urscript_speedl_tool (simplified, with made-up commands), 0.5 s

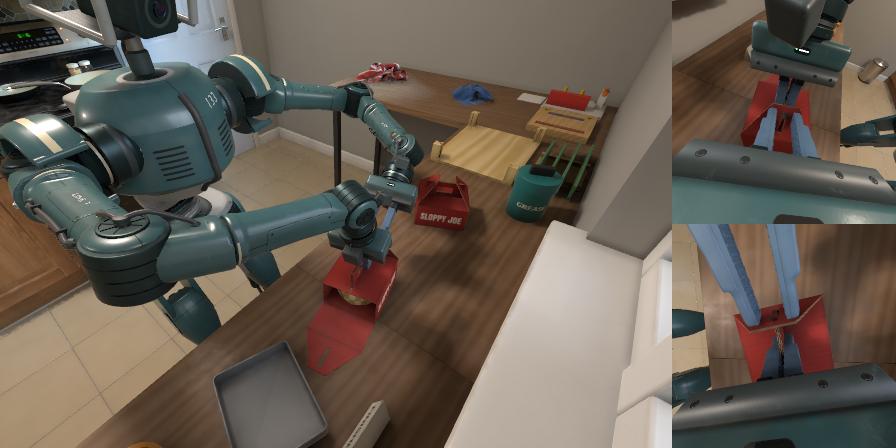R 52 503 456, 14 95 27, 89 -1 -45, 4. L 74 456 497, -40 50 -76, -89 -1 46, 22. Base. Camera 583, -1 65 76, 100 2 0

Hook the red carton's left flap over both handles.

right: speedl(in_tool([0.001, 0.001, -0.003, 0.00, 0.00, 0.00]), a=5)
right: rq_move(246)
left: speedl(in_tool([0.003, 0.003, 0.027, 0.00, 0.00, 0.00]), a=5)
left: rq_move(205)
set_base([0.000, 0.000, 0.000])
